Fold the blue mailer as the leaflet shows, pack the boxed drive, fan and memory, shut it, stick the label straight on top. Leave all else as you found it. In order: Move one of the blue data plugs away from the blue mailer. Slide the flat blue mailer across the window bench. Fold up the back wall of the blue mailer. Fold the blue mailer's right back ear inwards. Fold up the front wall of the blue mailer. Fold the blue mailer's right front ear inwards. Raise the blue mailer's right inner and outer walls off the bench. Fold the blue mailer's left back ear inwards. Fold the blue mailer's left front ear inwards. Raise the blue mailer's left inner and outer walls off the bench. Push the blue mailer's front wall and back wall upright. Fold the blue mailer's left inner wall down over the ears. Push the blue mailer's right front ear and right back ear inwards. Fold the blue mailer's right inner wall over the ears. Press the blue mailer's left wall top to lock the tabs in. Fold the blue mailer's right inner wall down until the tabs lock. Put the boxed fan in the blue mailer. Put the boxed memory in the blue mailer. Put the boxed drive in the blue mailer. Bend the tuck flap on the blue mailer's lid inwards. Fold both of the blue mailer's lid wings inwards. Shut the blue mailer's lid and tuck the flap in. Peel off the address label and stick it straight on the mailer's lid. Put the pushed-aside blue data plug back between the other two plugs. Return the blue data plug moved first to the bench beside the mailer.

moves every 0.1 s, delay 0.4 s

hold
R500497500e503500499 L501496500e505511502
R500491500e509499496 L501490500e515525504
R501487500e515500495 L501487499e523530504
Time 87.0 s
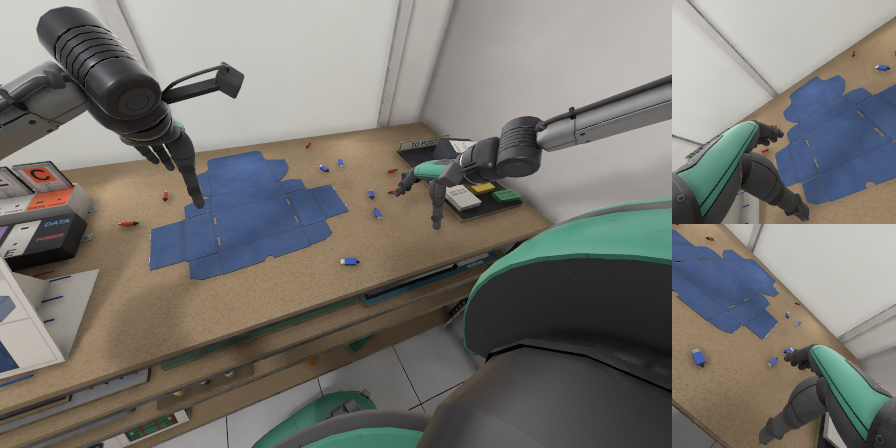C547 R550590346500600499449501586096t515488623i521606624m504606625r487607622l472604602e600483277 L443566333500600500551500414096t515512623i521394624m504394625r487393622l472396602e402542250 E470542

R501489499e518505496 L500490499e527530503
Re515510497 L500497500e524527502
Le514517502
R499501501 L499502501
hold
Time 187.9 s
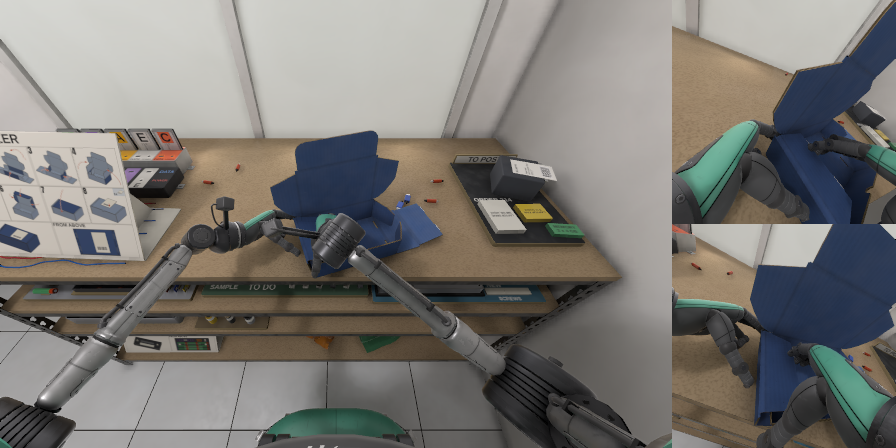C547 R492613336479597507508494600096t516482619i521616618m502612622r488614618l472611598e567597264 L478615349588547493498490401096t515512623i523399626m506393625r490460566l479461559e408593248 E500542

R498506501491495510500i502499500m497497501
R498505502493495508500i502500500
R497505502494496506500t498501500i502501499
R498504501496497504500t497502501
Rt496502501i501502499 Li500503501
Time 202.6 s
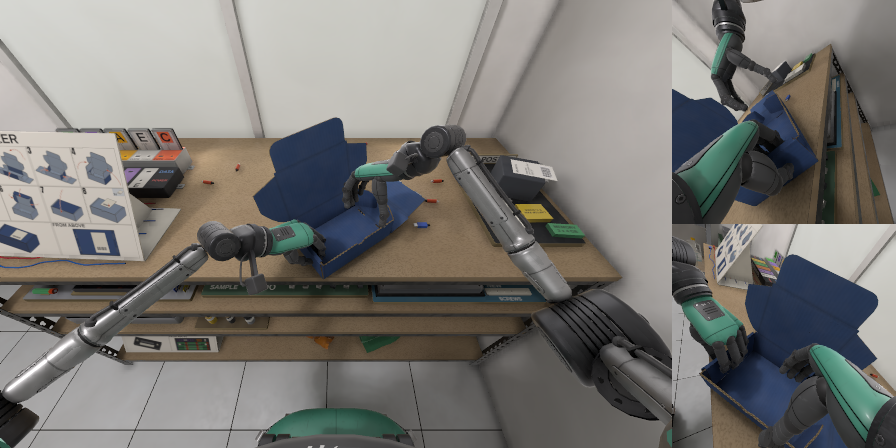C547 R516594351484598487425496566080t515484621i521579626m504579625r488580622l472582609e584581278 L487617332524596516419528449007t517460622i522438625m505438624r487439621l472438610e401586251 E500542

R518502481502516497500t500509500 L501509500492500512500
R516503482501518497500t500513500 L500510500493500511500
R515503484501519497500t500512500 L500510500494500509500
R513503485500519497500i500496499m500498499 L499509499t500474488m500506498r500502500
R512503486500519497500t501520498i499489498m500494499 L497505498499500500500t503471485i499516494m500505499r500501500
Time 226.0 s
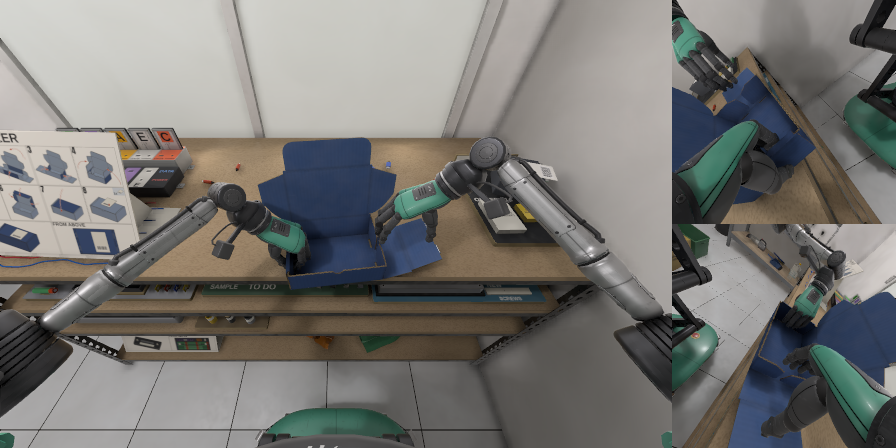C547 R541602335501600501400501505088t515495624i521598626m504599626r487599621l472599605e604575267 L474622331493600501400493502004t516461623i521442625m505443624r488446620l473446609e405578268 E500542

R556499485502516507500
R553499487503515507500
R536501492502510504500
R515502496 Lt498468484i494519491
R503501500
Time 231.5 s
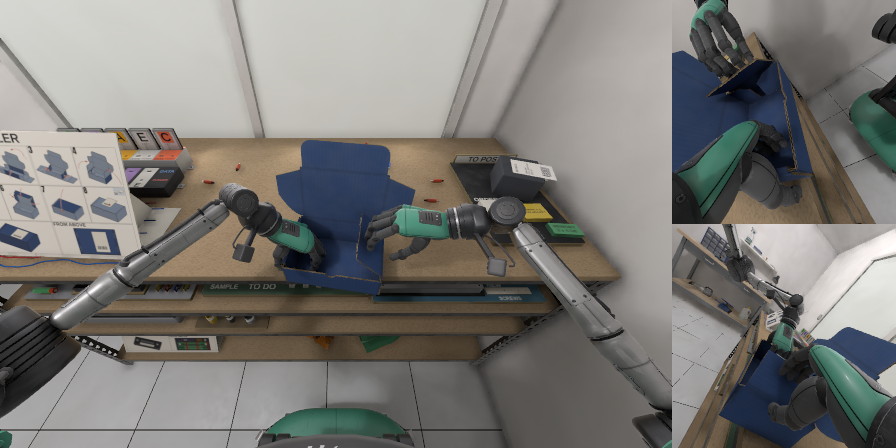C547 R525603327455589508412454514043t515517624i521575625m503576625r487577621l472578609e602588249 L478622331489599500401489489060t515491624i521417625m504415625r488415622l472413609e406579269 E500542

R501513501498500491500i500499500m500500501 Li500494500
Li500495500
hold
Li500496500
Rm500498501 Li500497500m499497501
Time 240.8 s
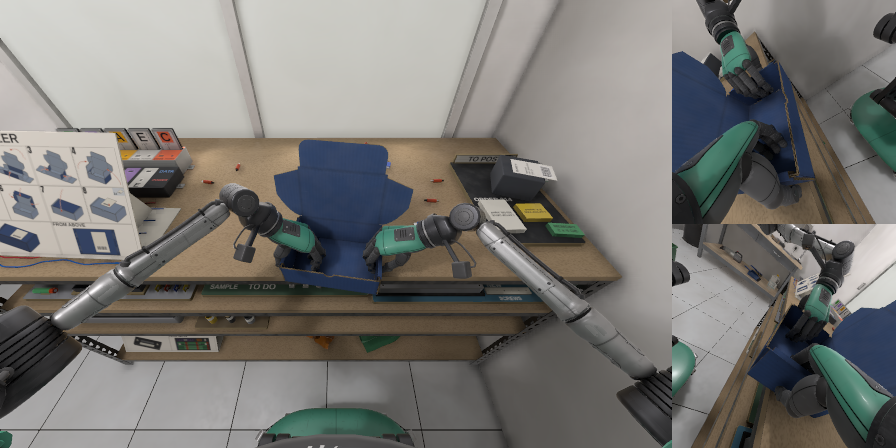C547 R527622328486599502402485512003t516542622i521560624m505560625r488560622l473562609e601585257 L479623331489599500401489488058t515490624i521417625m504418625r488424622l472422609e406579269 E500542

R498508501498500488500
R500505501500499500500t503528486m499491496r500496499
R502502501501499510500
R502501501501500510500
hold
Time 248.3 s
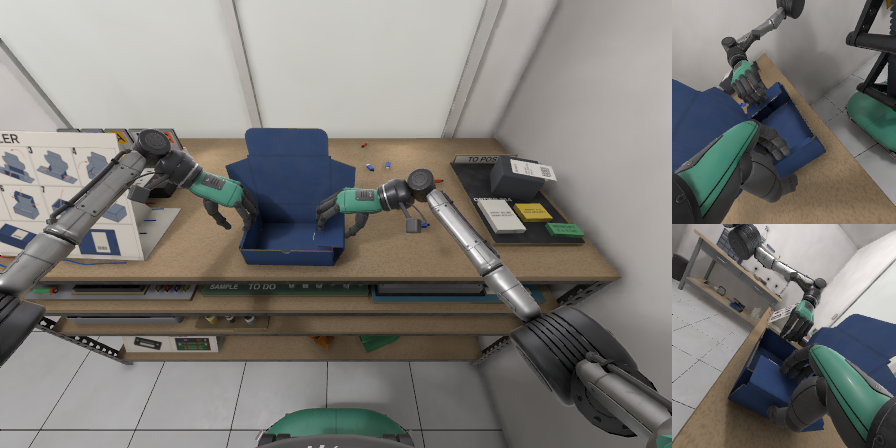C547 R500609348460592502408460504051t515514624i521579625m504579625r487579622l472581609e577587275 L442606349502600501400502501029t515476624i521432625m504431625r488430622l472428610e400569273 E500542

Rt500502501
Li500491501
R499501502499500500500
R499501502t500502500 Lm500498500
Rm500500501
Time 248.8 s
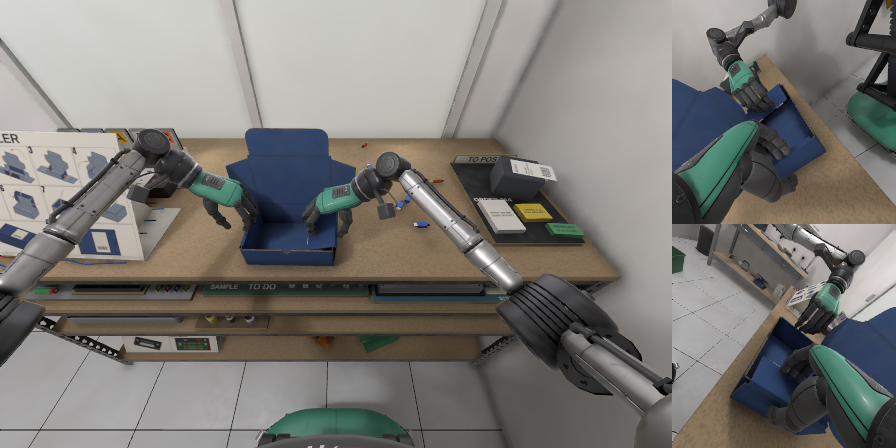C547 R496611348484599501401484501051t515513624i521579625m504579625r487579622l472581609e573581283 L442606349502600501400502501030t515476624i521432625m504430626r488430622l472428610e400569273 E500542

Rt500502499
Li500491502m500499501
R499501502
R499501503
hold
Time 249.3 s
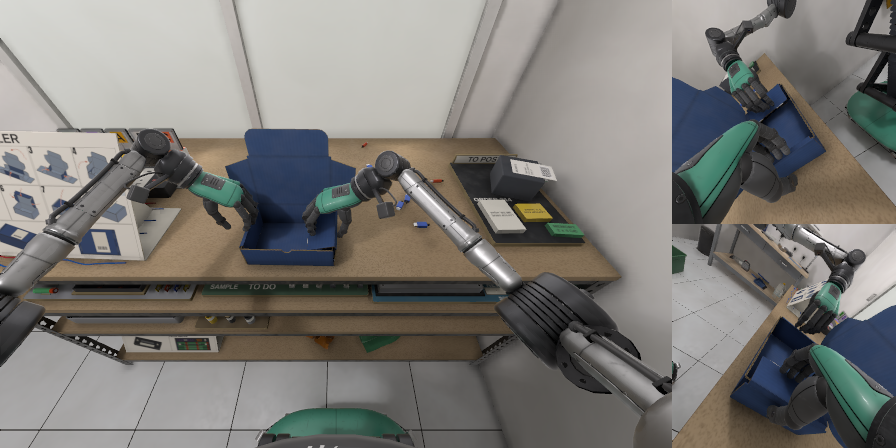C547 R495611348484599500401484501050t515514625i521579625m504580625r487579622l472581609e573581283 L441606349502600501400502501031t515476624i521431625m504430625r488430622l472428610e400569273 E500542

R499501502 Lm500500501
Li500490502
Rt499502500
R499503502500500497500t499501500i500494500m500494500r500494500l500495500
R499508502500500491500t499500500i500489500m500489500r500490500l500490500
R499512503500500487500t501514498i500494499m500497499r500496500l500496500
R500513503499500485500t502530493i500491498m500498498
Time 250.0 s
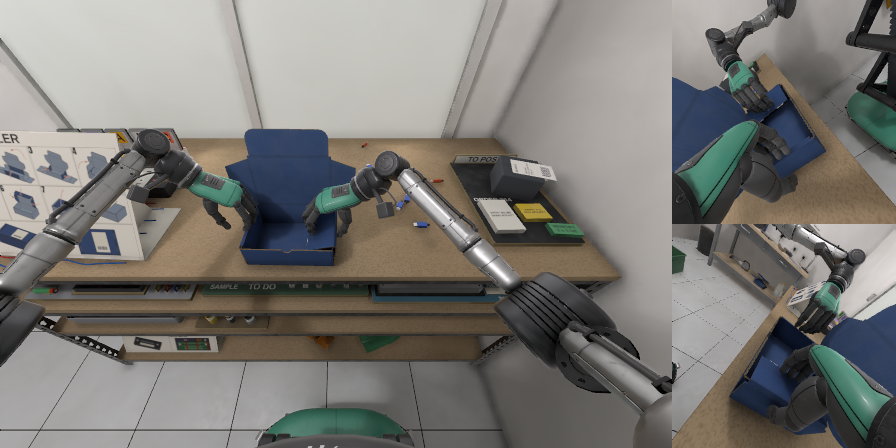C547 R495611348484599500401484501050t516514624i521579625m504580626r487579622l472581609e572581283 L441606349502600501400502501030t515476624i521431625m504430625r488430622l472428610e400569273 E500542

R501513503499500485500t503539487i500488496m500497497 Li499489502
R500513503500500487500t502528491i499487496m500495498 Lm501500500
R499513502500499489500t502527491i499484496m500490499r500496500l500496500 Lm501500500
R497513503499498491500t501522493i500489497r500492500l500492500
R497511503499499492500t501518494i500494499m500493499r500491500l500491500 Li500487502
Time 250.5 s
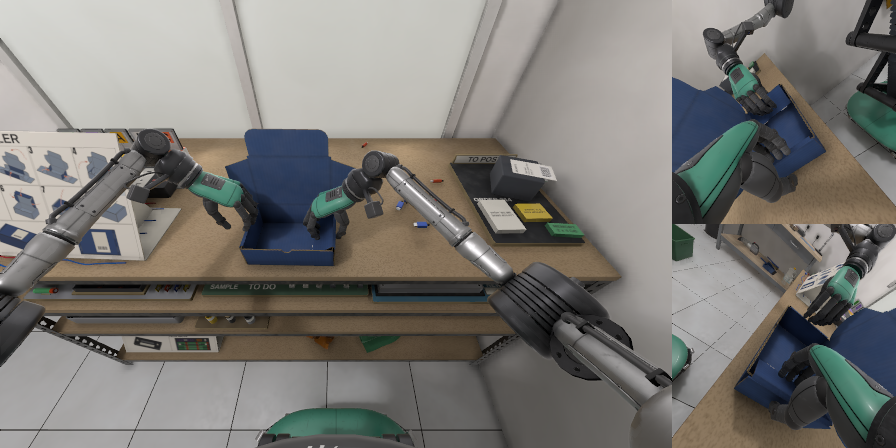C547 R496615349501600500400501501033t516524623i521571625m504573625r487573622l472575610e570578287 L441606349502600501400502501030t515476624i521432625m504430626r488430622l472428610e400569273 E500542

R498511502500499492500t500512497i500500501m500498500r500493500l500494500
R499511502500499493500t499505499i500504502m500502501 Li501487502m499500500
R499509502499500495500t498500501i500505502m500504502 Li501487502
R499506501500500497500t499497501i500505501
R499502501500500498500t499499501i500501501m500500501r500498500l500497500
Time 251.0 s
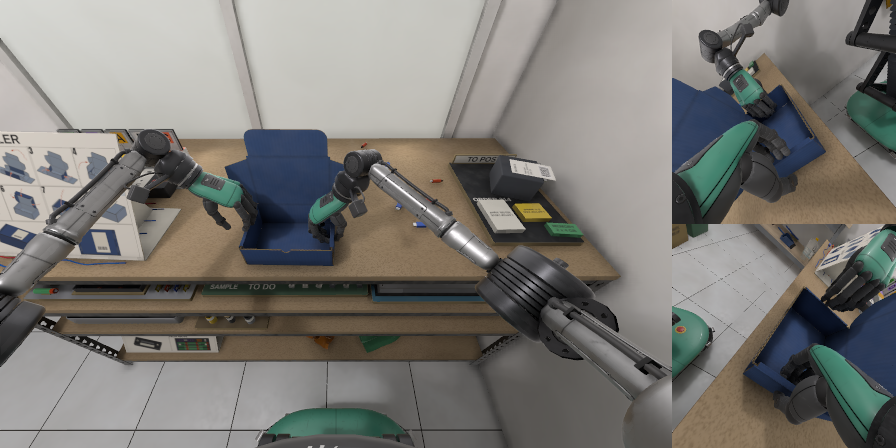C546 R498619350521598500402521500010t517535621i521557621m504562623r487567622l472568610e565574290 L441606349501600501400501501030t515476624i520432625m505431625r488430622l472428610e399569273 E500542

Rt500499501i500500501m500500501
R500501502i500500501
Rr500498500l500498500 Li501488501
Rt501508498i500496499m500497499r500498499
Rt502520493i500489497m500494498r501496499
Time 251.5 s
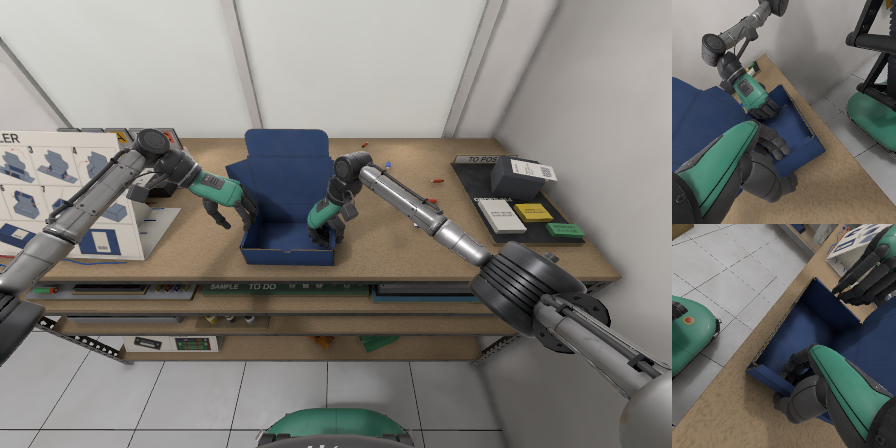C547 R499622349529596501404529500017t515532623i521564624m504565624r487563622l472565610e563573291 L441606349502600501400502501031t515476624i521431626m504431625r488430622l472428610e400569273 E500542

Rt504531486i500482494m500490497r501495498
Rt504529486i499485494m500492497
Rt504528486i499485494m500493498r500497499l500498500 Li500488502
Rl500497500
Rt504529485i499484494m501492497
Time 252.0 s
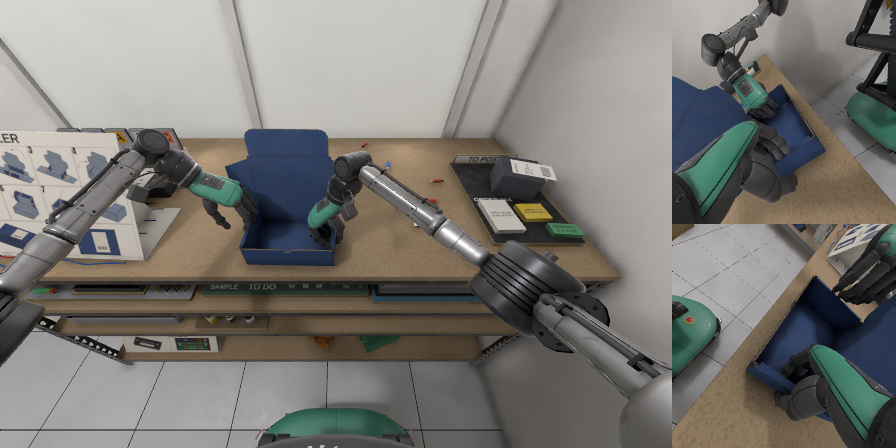C547 R499622349530595500405530500008t515537622i521559624m504561624r488559621l472562610e563573291 L441606349502600501400502501030t515476624i521430625m504431625r488430622l472428610e400569273 E500542

Rr500497499
hold
Li500488503
R498500501500500502500
R499500501500500506500
R500500501500500510500
R501500501500500515500
R501499502500500517500 Li500487501
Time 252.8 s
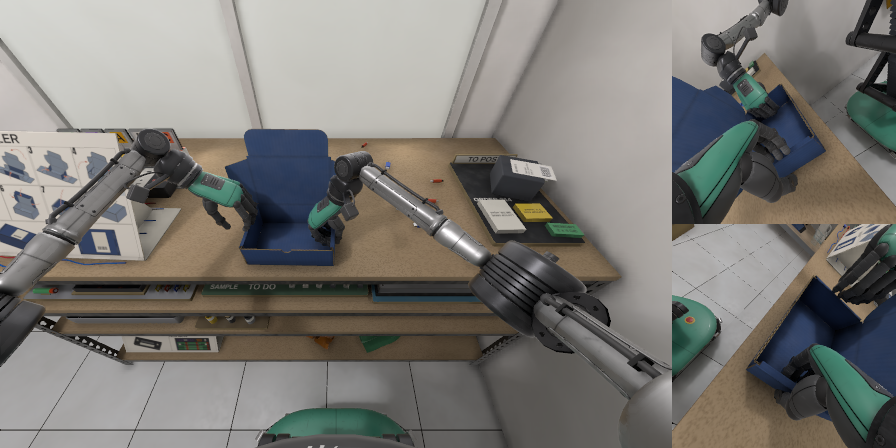C547 R499622349529596500404529500005t515538622i519558624m504558624r487558621l472559610e563573291 L441606349502600501400502501030t515476624i521431625m504431625r488430622l472428610e400569273 E500542

R501499502500500517500
R501499502500500517500t504528486r501496499
R501500502500500517500
R501500502500501516500t503527487i501484493m500492496l500498499
R501499502500501514500
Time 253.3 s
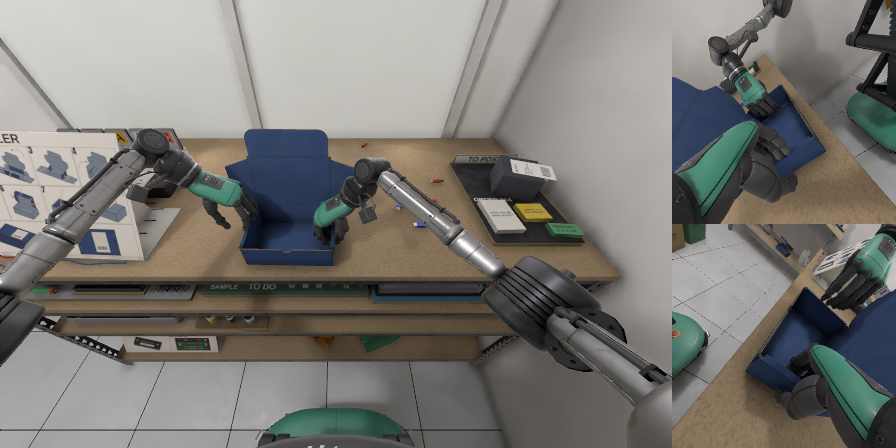C547 R500622349510600500400510500004t515539622i519558624m504558624r487558621l472559610e569578287 L441606349502600500400502501030t515476624i521431626m504431625r488430622l472428610e400569273 E500542

R501499502500501510500t503526487r500494498l501496499e506504494
hold
Li500487501
hold
Rt503525488m501491495r501493497
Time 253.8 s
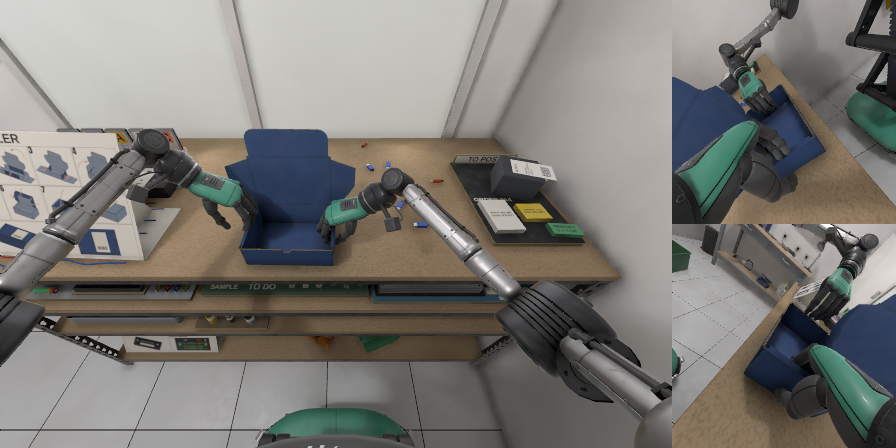C547 R500621349482598500402482499003t515540622i520558625m504559624r488559622l472560610e573583281 L441606349502600500400502501030t515476624i521431625m504431625r488430622l472428610e400569273 E500542

R498500502500501498500
R497501502500501493500
R497502502500500488500 Li500488502
R496503501500500485500
R496505501500500484500 Li500488503
R496507501500501484500
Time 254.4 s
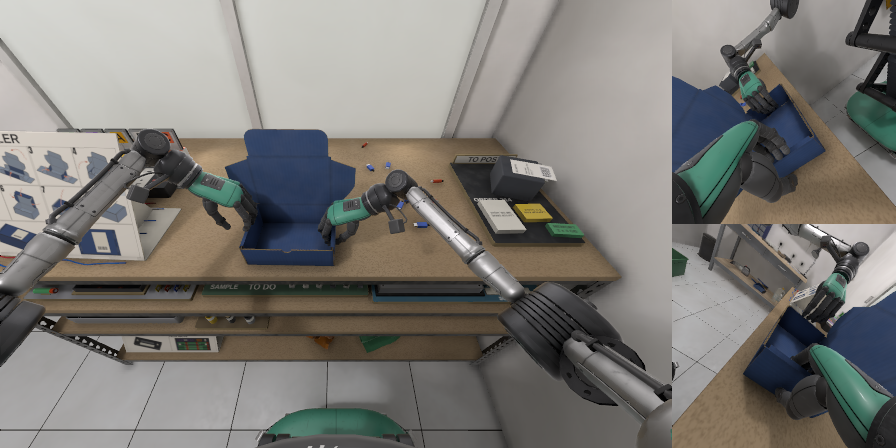C547 R500622349480598500402480499003t515540622i521558625m505559624r487559622l472560610e574583281 L441606349502600500400502501031t515476624i521430625m504431625r488430622l472428610e400569273 E500542

R496509501500501484500
R497511501499500484500i499486494l500501500
R497512501499500485500
R498513501499501487500t503528486m500494497r500497499l499500500 Li501487501
R500513501499501491500t504531484i500486494m500495498r500498500l500499500
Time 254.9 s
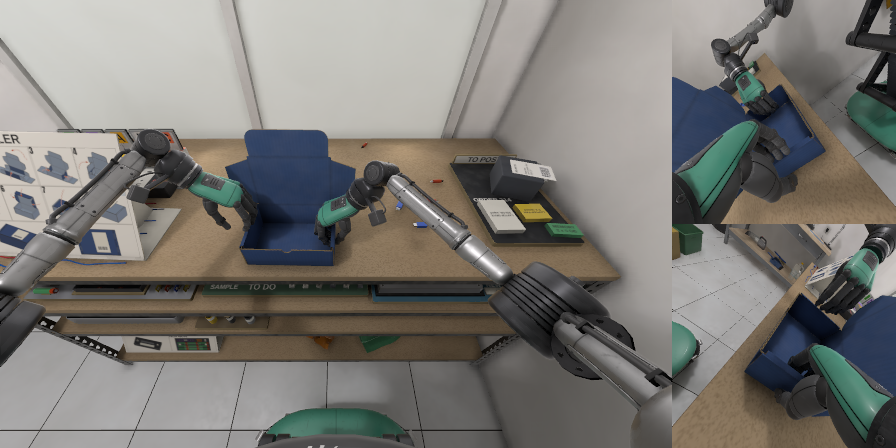C546 R500622350505600501400505499003t515539622i521557624m505558623r488557621l473557609e570578287 L441606349502600501400502501030t515476624i521431626m504431625r488430622l472428610e400569273 E500542

R501513501499500495500
hold
Li502487502
hold
R501510501t503526488i499491497m500497500l500501500
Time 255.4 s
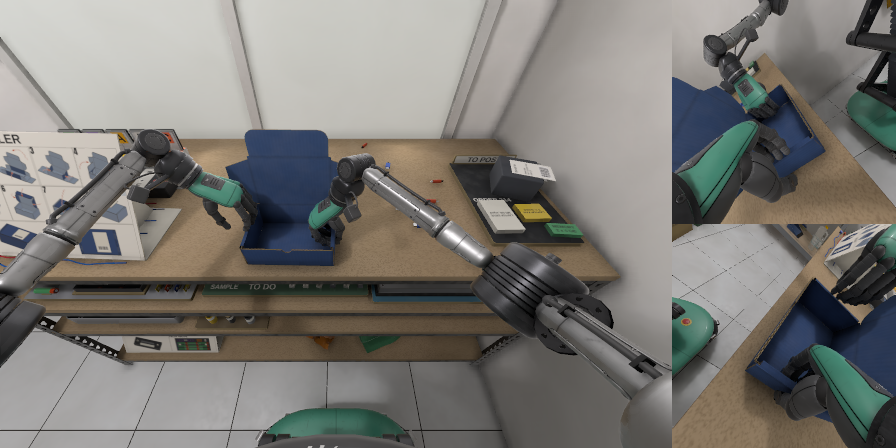C546 R499622350527596501404527500004t515537623i520555623m505556622r488555620l473557609e563573291 L441606349502600501400502501030t515476624i520431625m504431625r488430622l472428610e400569273 E500542

R501507501499500500500t502522491i499493498m499499501
R501505501499500501500t502519493i499495499r500499500
R500503501499500501500t501517494m499500500
R500502501499501501500t501515495i500496499m500499500r500499500
Rt501514495m501500500
R499503501500500499500t501513496i500497499
R499505501500500498500t501512496 Li500487502
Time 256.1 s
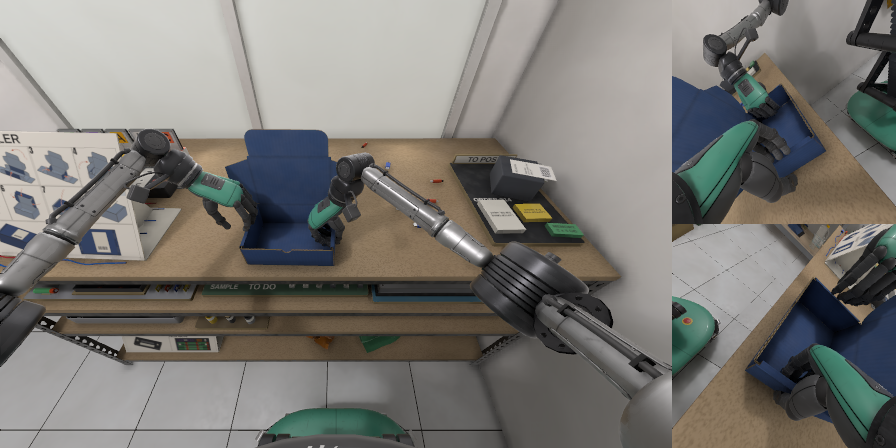C546 R499622350527596501404527499005t516536623i520556624m504556623r488555621l473557609e564573291 L441606349502600501400502501030t515476624i521431625m504431625r488430622l472428610e400569273 E500542

R499507501500500497500
R499509501499500495500i500498499
R499510501499500495500t501512496
R499510501
R500508501499500498500
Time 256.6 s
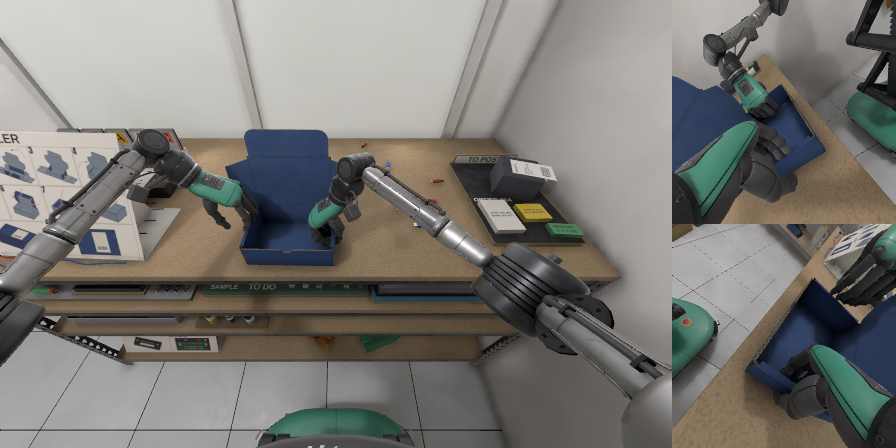C547 R499622350527596501404527500006t515535624i520556624m505557623r487556621l473557609e564573291 L441606349502600501400502501030t515476624i521431625m504431625r488430622l472428610e400569273 E500542

hold
hold
R500505500t500509498i500499500
R500504500t500503499r500499500
R501502501t500499500i500501500m500501500r500501500
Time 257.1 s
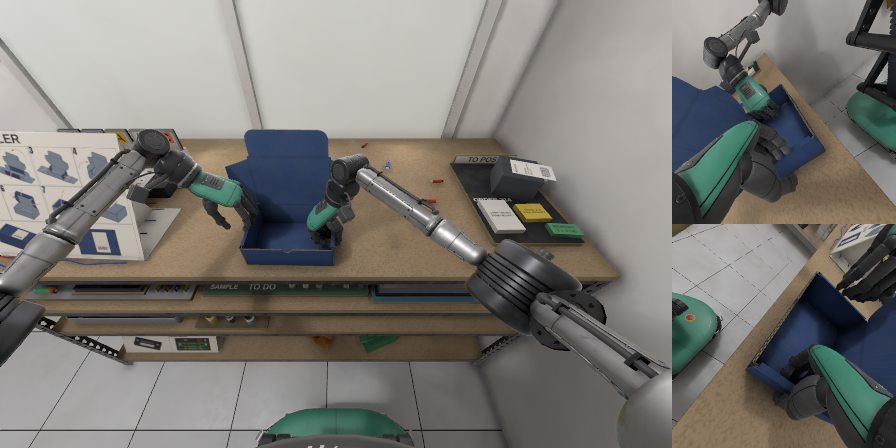C546 R499624350532595501405532500006t516535624i521556623m505557623r488555621l473557609e561573292 L441606349502600501400502501030t515476624i521431626m504431625r488430622l472428610e400569273 E500542

R501499501500500501500t500499500m500502500r500502500l500502500
R502496501500500507500t500499500i500502500m500502500r500503500l500503500 Li500488501
R503495501500500511500t500498500i500502500m500503500r500503500l500503500
R503496501500500508500t500494499i500506500m500506500r500507500l500507500
Rt500493500i500510501m500508501r500510500l500511500
Ri500511501m500507501r500509500
Rt500497501i500509501m499505501l499505500
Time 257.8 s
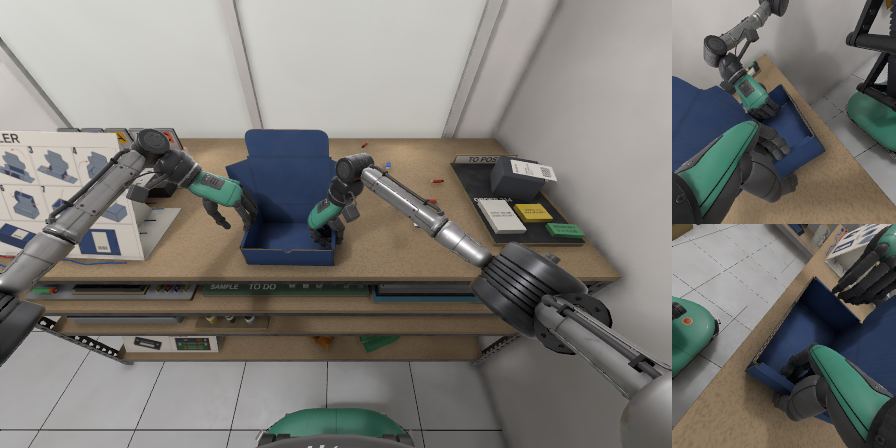C547 R499622349525597501403525500012t515532624i521559624m505559624r487558621l473560609e564573291 L441606349502600500400502501031t515476624i521430625m504431625r488430622l472428610e400569273 E500542

R501502502i500502501m499503501l499502500
Ri500498500
Ri500496500 Li500489502
R499502507499500497500
R498502511499500495500
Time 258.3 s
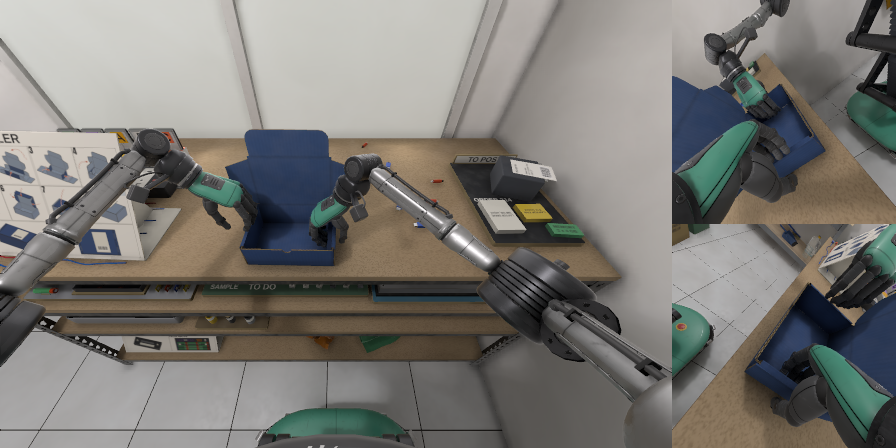C547 R499621349521598501402521500031t515525624i521573625m504569625r487569621l473571609e566575289 L441606349502600501400502501031t515476624i521430625m504431625r488430622l472428610e400569273 E500542

R497501513500500494500m500499500
R498502511500500494500 Li501489503
hold
R500501503
Ri501498500
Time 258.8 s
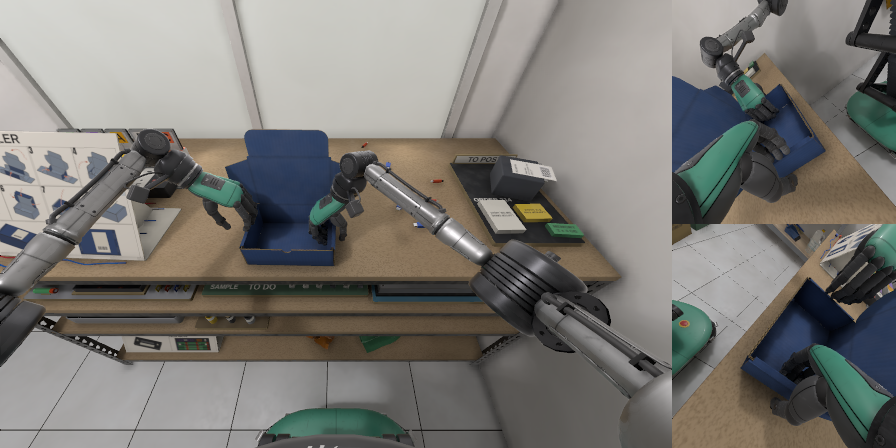C547 R499622352525597500403525500030t515525624i521570626m504571625r487570621l472572609e563573291 L441606349502600500400502501031t515476624i521430625m504431625r488430622l472428610e400569273 E500542

Li500489501
Rt500503500i500499500m500496500r500497500l500496500
Rt500505500m500495500r500495500l500495500
Rt500505500m500497500l500495500
Rt500505500m500500499r500495500l500495500
Rt500504500r500495500l500495500
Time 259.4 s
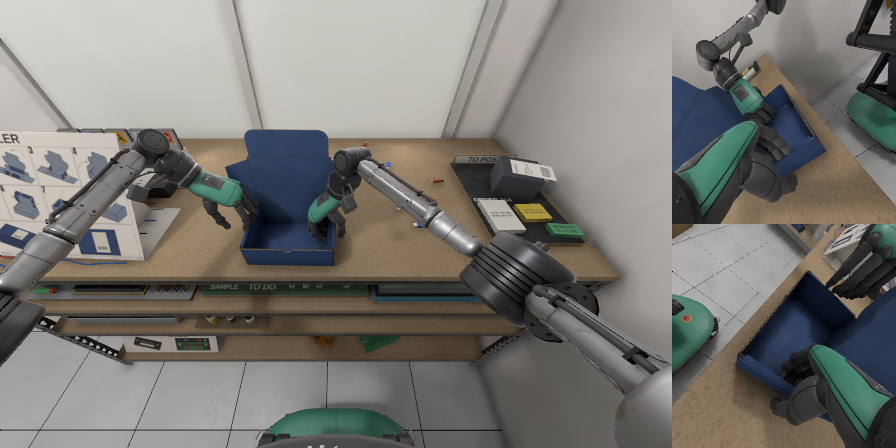C547 R499622354529596501404529500030t515525624i522569626m504570625r487570621l472572609e559570293 L441606349502600501400502501030t515476624i521431626m504431625r488430622l472428610e400569273 E500542

Rt500504500r501500500l500495500 Li500489501
Rt500504500r500501500l500495500
Rt500502500l500495500
Rt501513495i500491498m500497499r500498499l500504500
Rt503526488i499484495m501493498r500496499
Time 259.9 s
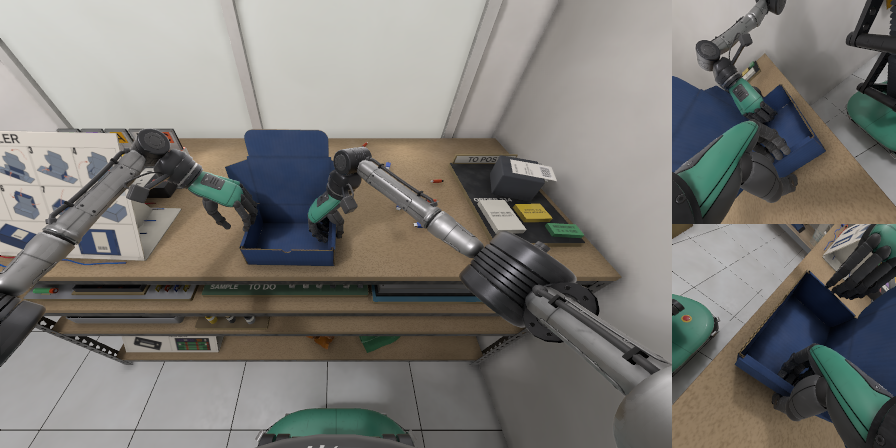C547 R499622354529596501404529500021t515532624i521569626m504568625r487564622l473564609e559570293 L441606349502600501400502501030t515476624i521431626m504431625r488430622l472428610e400569273 E500542

Rt504534482i499481493m501491497r501494498
Rt504531484i499487495
Ri500488496m500496499l500499500
Rr500498500
hold
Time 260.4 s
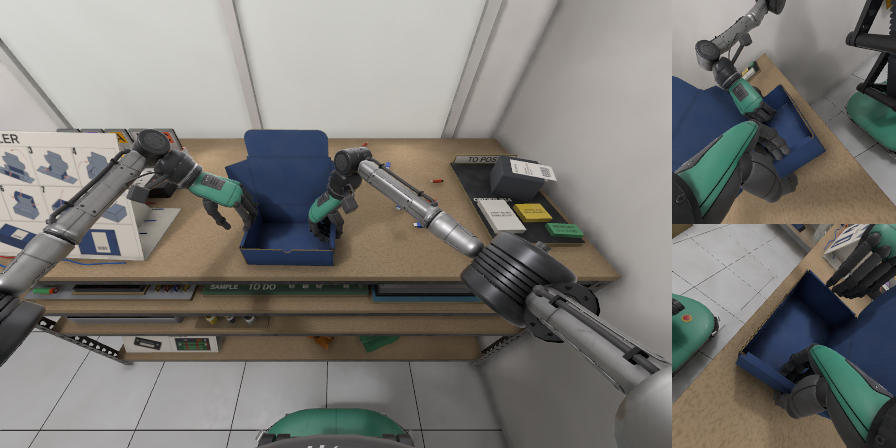C547 R500622354530596500404530500010t516538623i521562624m504565624r487563621l473563609e560570293 L441606349502600500400502501030t515476624i521431625m504431625r488430622l472428610e400569273 E500542

hold
R496500501500500503500r500497499 Lm500499500
R497499501500500509500t503529485
R498499501500499515500m500496498
R499499501500500518500
R499499501500500520500t503528485r500497499 Li500488503
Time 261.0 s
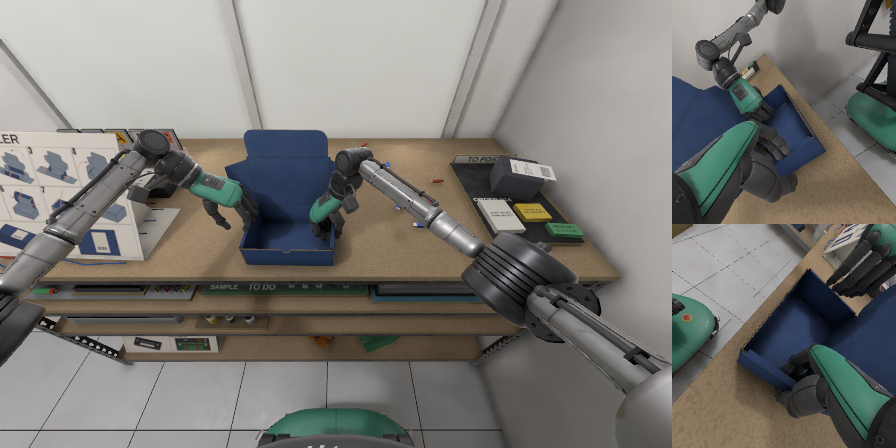C547 R500622354529596500404529500005t516540622i521560624m504561623r488560621l473563609e560570293 L441606349502600500400502501030t515476624i521431625m504431625r488430622l472428610e399569273 E500542

R499499501500500520500r500496499
R499499501500500519500t503527486
R499499501500500516500t503526486i499487495m500495498r501495498 Li500487502
R499499501500500513500
R498499502500500508500t503525487l500498500
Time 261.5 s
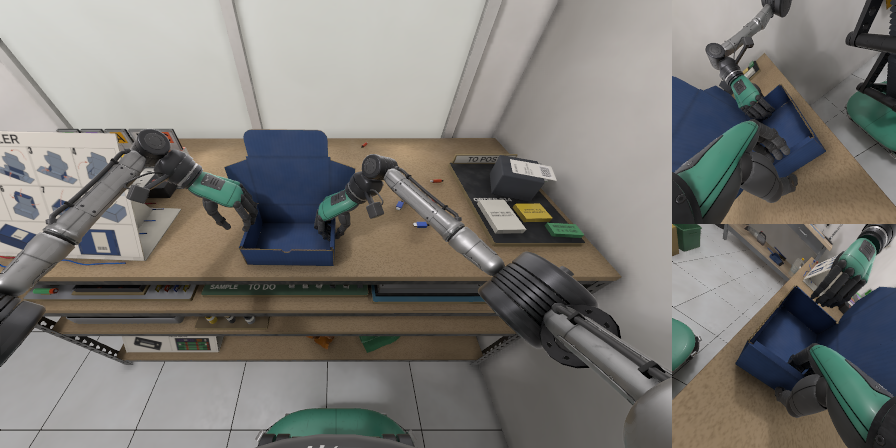C547 R500622354501600500400501499004t516542622i521560624m504561623r488561621l473563609e566576288 L441606349502600500400502501030t515476624i521432625m504431625r488430622l472428610e399569273 E500542

Rm500494497r500493497 Li500486501
Rt503524488
hold
R496499501500501500500
R496500501500501494500t503524488 L500512500
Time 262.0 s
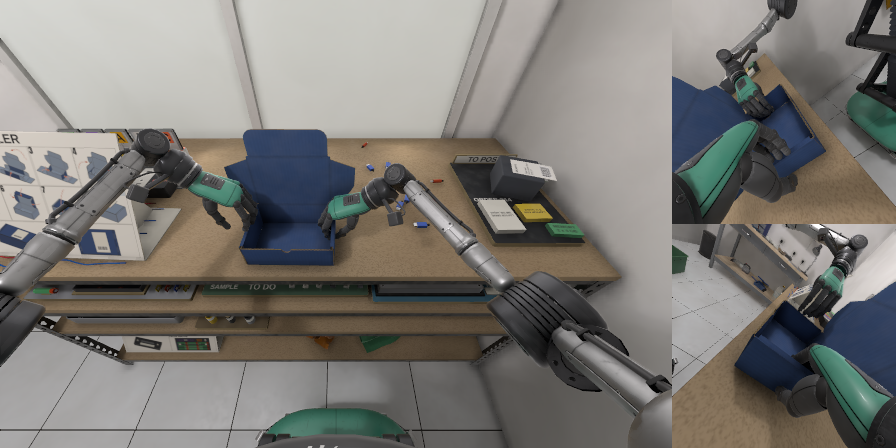C547 R501622354480598500402480499003t515543621i521561624m504562624r488561622l472564609e570581284 L441606349502600500400502501030t515476624i521432626m504430625r488430622l472428610e399569273 E500542

R496501502500500489500l500499499 L500509500
R496501502500500489500 L500499500
R497502501500501492500 L501490500500499502500e495494500
R498502501500501495500t503523488l500499500 L505486499501497501500i501495500
Rt502524489i500483494m501492497 L511487495501495501500i500509499
L522490490501489501500i500511499
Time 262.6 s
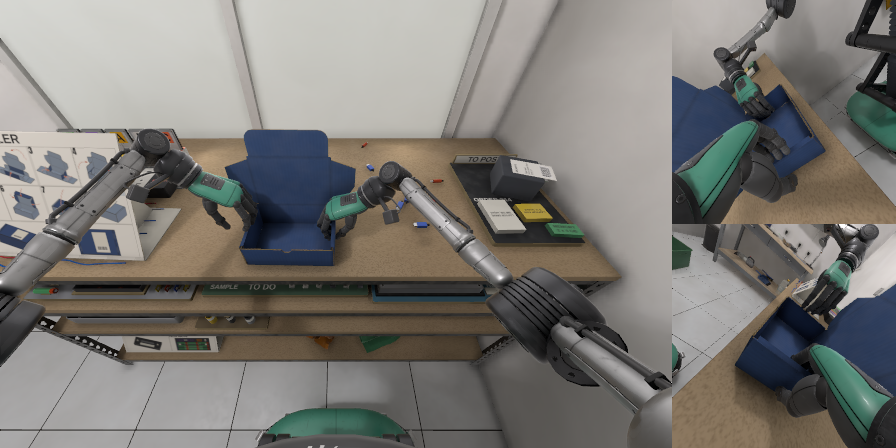C547 R501622354489599500401489499003t515543622i521561624m504561623r487561621l473563609e569579285 L441606349501600500400501501031t515476624i521430625m504430625r488430622l472428610e400569273 E500542

L532493486502483500500i500508499
R500502499500500500500 L537496485503481500500
L539497485503481500500
L539498486502480500500
L538499487502480501500
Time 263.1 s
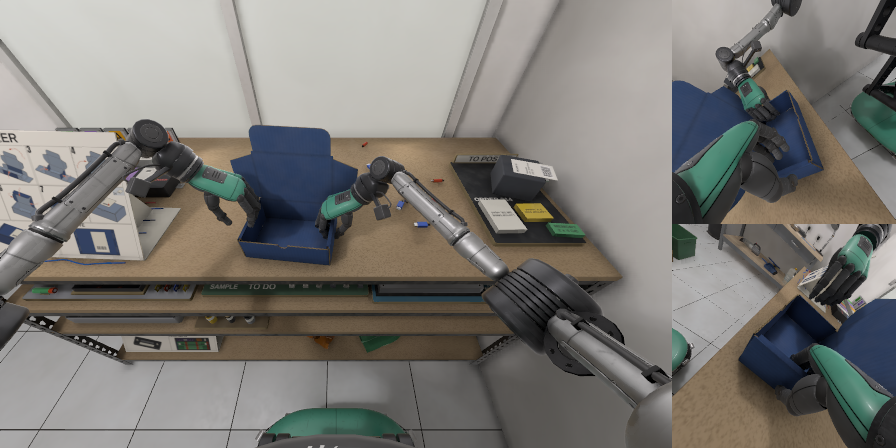C547 R500622354497600500400497500003t517543622i521562625m504561623r487559621l473562609e568578286 L446600346499600501400499492033t515476624i521427626m504430625r488430622l472428610e397567270 E500542

Rt500523488m500492496r501495498l500499500 L537500489503481501500
L536500491503482501500
L532501492502484501500
L529502494502485501500
L531503494502484502500
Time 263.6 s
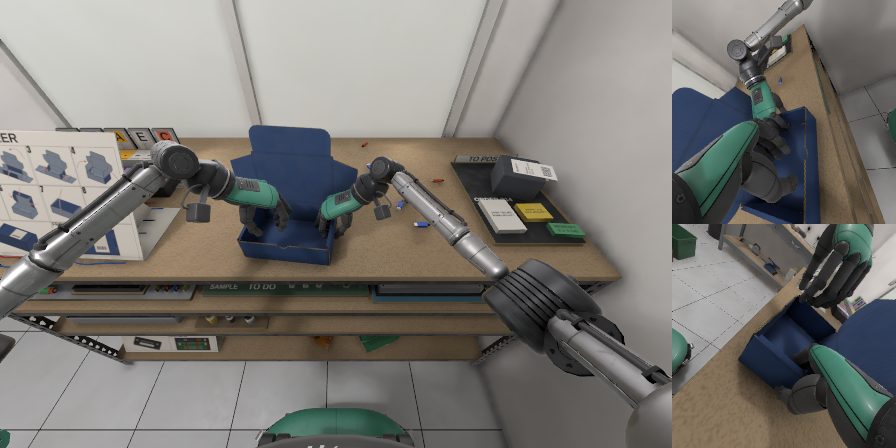C547 R500622354496600500400496499003t517543622i522562625m505561623r487559621l473562609e568578286 L466599339496600505410499457031t515476624i521430625m504430625r488430622l472428610e395571264 E500542

L533504494503483503500
L530506495503484503500
L524507496503488502500
L515507498502492502500
L507506500501496501500
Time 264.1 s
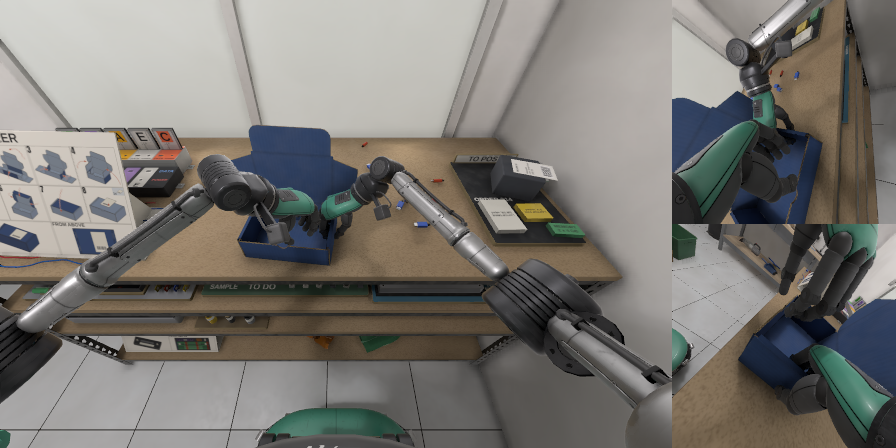C547 R500622354497600500400497499003t517543622i522562625m504561623r488559621l473561609e569578286 L483600335492599508427499432031t515476624i521430625m504430625r488430622l472428610e404577269 E500542

Rt499522489i498482493m500491496 L502504500
L501501500500500500500
L500500500
hold
hold
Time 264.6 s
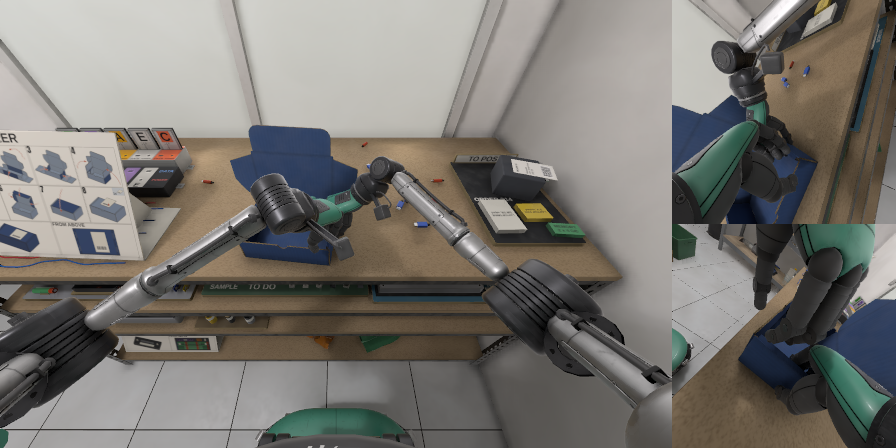C547 R500622354496600500400496499003t517543622i522562625m504561623r488559621l473561609e568578286 L494603334486598510442500419031t515476624i521430625m504430625r488430622l472428610e414582273 E500542

hold
L498500501
L495501502
L494502502500501500500
L495502501
R500502501500500498500 L497504500
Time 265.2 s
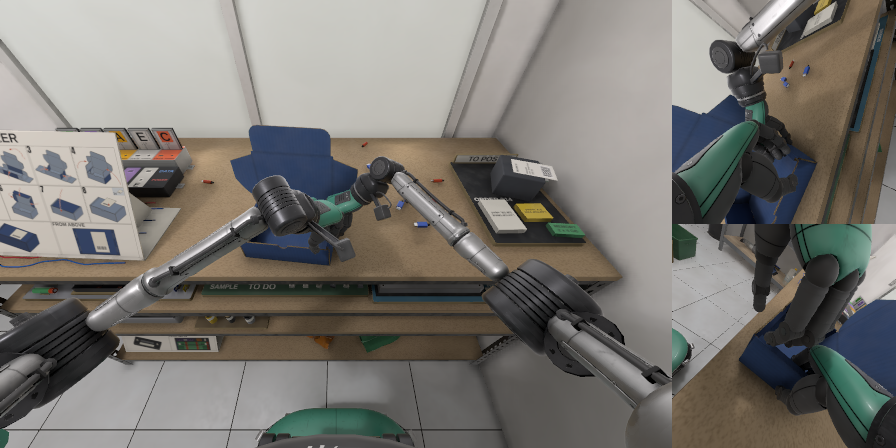C547 R500622354496600500400496499003t516543622i519562625m504561623r488559621l473561609e568578286 L494603334486598510442500419031t515476624i521430625m504430625r488430622l472428610e414582273 E500542

R500503501500500496500 L500507500
R499503501500500494500 L500510500
R499503501500501493500 L500511500
R499504501500501495500 L499513500
R500504501500500496500 L499514500
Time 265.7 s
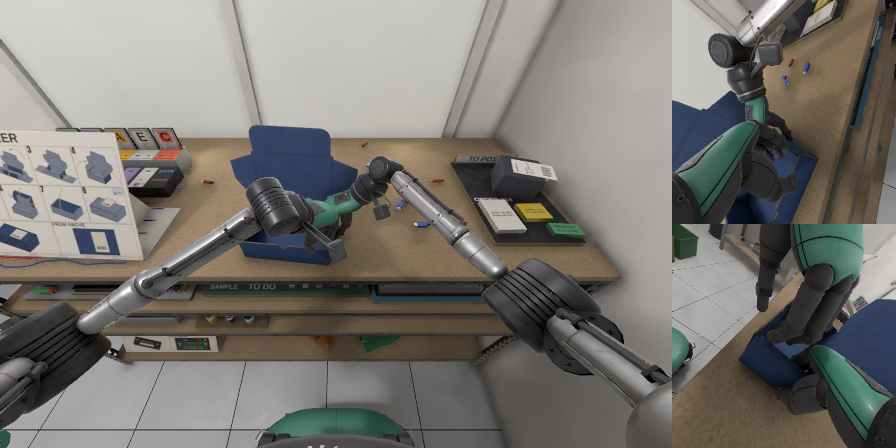C547 R500622354498600500400498499003t516543622i519562625m504561623r488559620l473561609e568578286 L492605334486598510441500419031t515476624i521430625m504430625r488430622l472428610e412582271 E500542

R500504501
hold
Li501496502
Rt499522489m501491495r501495498 Li501495502
Rt499517492i501487495m501493496r500496498
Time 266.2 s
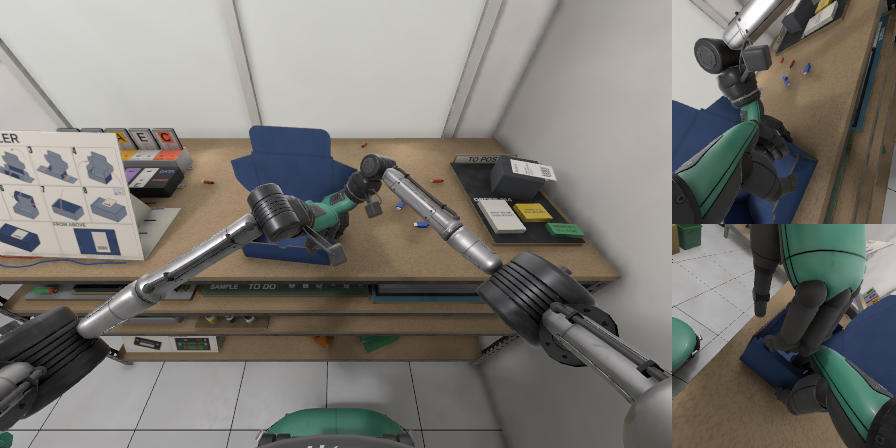C547 R500622354507600501400507499003t515543622i519562625m504561623r488559620l473561609e566576289 L492606336488598513441503419029t515476624i520433624m504430625r488430622l472428610e412582271 E500542

Rt500506498i500496499m500498499r500499499 L498511498i502494502
Rt500499500i500501500m500501500r500501500l500501500 L498509498i502493503
Ri499502500m500502500r500502500l500502500 L499507499
Rt500499500i500502500m500502500r500502500l500503500 L499506499i502494502
Rt500499500i500502500m500502501r500503500l500503500 L499505500
Rm500502500 Li501494501
Rr500501500 L500504500i501494501
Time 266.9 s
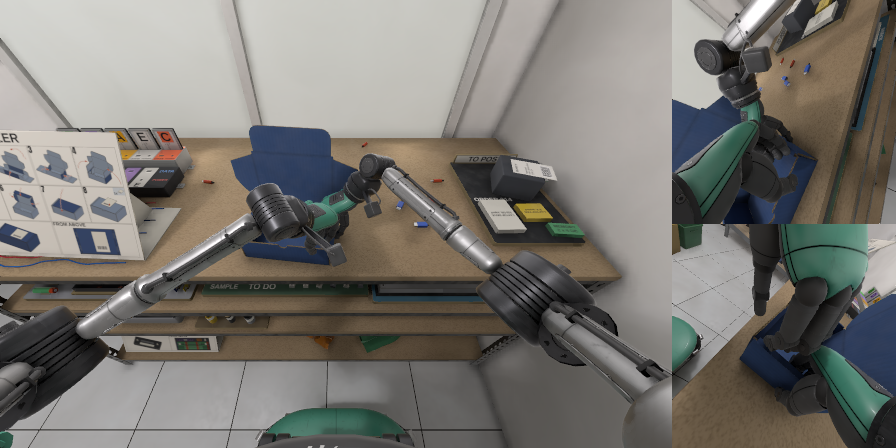C547 R500622354507600501400507499007t515541623i520563625m504561623r488559620l473561609e566576289 L492606335488598512441503419030t515476624i521432625m504430625r488430622l472428610e412582270 E500542

Rm499500500 Li500494501
Rm500498500
Ri500498500m500497500 L500503500
Ri500497500m500497500
Ri500497500
Ri500497500m500498500 L500504500i500496500
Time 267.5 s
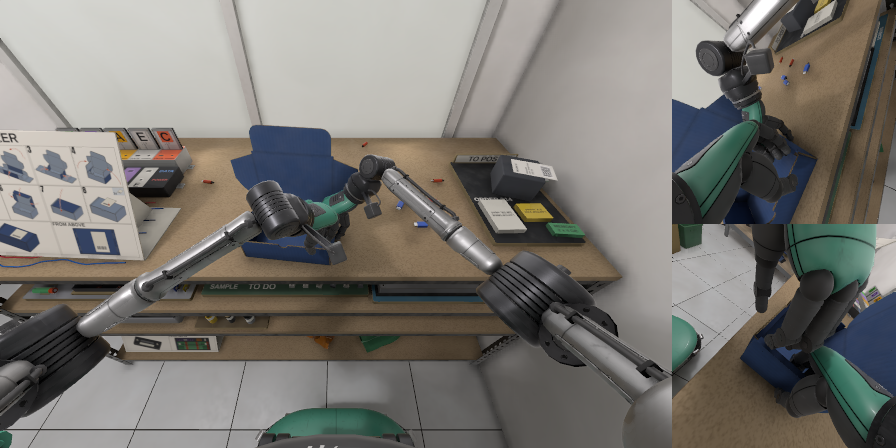C547 R500623354507600500400507499010t515539623i520565625m503564623r488562620l473565609e566576288 L492605335487599511441501419031t515476624i522430626m504430625r488430622l472428610e412582271 E500542

Rm500498500 L500506500
Rt500500499m500498499 L500508500
Ri500498499 L499510500i500497501
L499512500
Ri500498499m501498499 L499513499
L498513499
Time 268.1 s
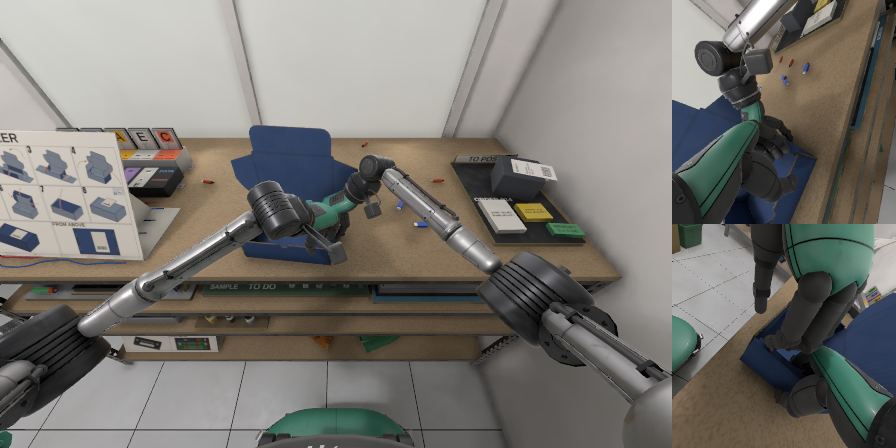C547 R500623354507600500400507499008t515539623i519563625m503561624r488562620l473565609e566576288 L492606335487598511441501419031t515476624i521430625m504430625r488430622l472428610e412582271 E500542

Ri500497499
hold
L498513499i501495501
Rt500498501i500499500m500500499r500502500l500502500
R500499500500501501500t500488501i500505500m500506501r500506501l500506500e505498500
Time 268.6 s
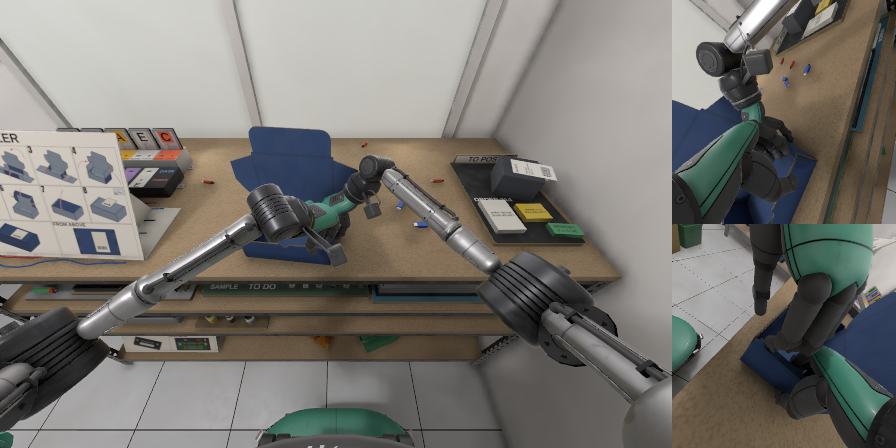C547 R500623354507600501400507499008t515539622i519562625m504561623r488562620l473565609e566576288 L493606335488598513441503419030t515476624i520431625m504430625r488430622l472428610e412583270 E500542

R499497500500503501500t500487502i501506501m500508502r500506501l500506500e506499499 Li502495502
R499497500500503501500i501506500m500507502r500505501
R498498499500502501500i501503501 L498512499
R499499500500502501500t500498500 L498509499i502494502
Rl500501501 L498504499
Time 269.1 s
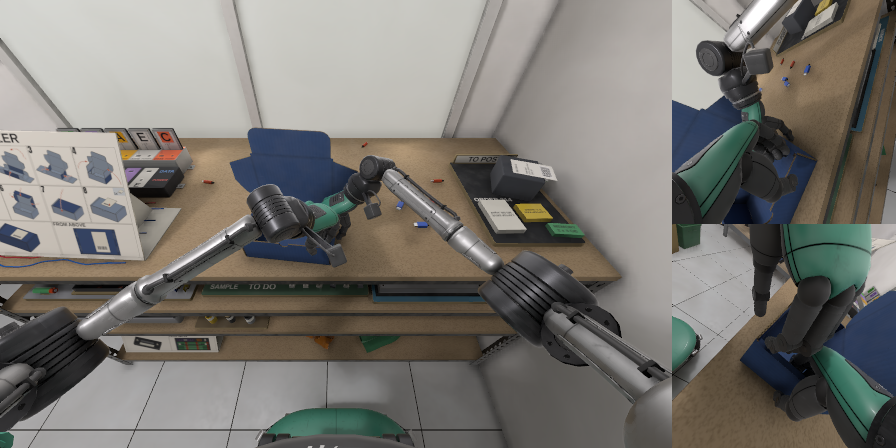C547 R500622354507600501400507501017t515532623i519565625m504564623r488566621l473569609e567576288 L493606335488598513441503419030t515476624i520431625m504430625r488430622l472428610e412583270 E500542

L499499499
L500495500
L500495500i500498500
L500497500i499503499
Li499505499
